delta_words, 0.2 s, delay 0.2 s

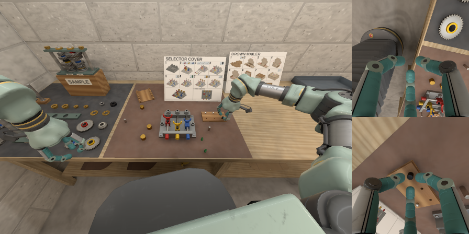R 294 506 498, 2 98 19, -90 9 -42, 23, tips 0 -20 146, 17 10 147, -17 10 147. L -368 387 203, 0 100 0, -67 0 74, 23, tips 0 20 147, 17 -10 146, -17 -10 146. Base. Head -12 46. Camera 1378, 0 72 69, 100 0 0

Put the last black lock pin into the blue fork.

R down 19 away 4 tipaway 0 open 1i500500500m500500500 L right 0 tipaway 0t500500500i500500500m500500500 B500500500
